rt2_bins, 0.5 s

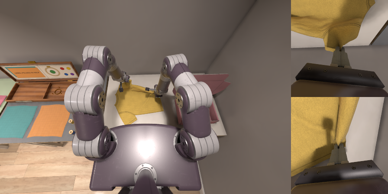R 489 -88 814, 39 9 -91, 91 9 40, 4. L 563 163 898, 51 -3 -86, 20 98 9, 4. Base. Head 0 62. Camera 8 0 1643, 47 0 -88, 0 -100 0

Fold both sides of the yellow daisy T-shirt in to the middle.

0 123 127 126 128 129 129 250 128 128 128 128 128 128 252 128 128 128 128 128
